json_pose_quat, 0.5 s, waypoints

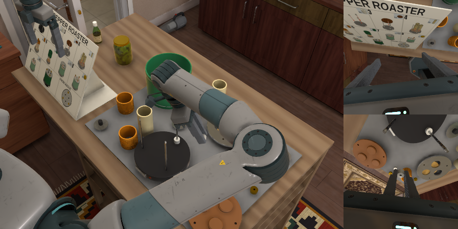R 550 -275 203, 16 -38 -91, 92 38 1, 20. L 543 359 298, 0 0 -100, 0 -100 0, 128. Base. Camera -57 -558 1056, 56 36 -75, 54 -84 -1
{"right": {"position": [0.550, -0.275, 0.203], "rotation": [0.175, 0.544, 0.813, -0.114], "gripper": 0.020}, "left": {"position": [0.543, 0.359, 0.298], "rotation": [0.000, 1.000, 0.000, -0.001], "gripper": 0.128}, "base": [0.000, 0.000, 0.000]}

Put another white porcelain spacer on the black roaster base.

{"right": {"position": [0.468, -0.187, 0.240], "rotation": [0.165, 0.598, 0.774, -0.126], "gripper": 0.017}, "left": {"position": [0.542, 0.360, 0.298]}}
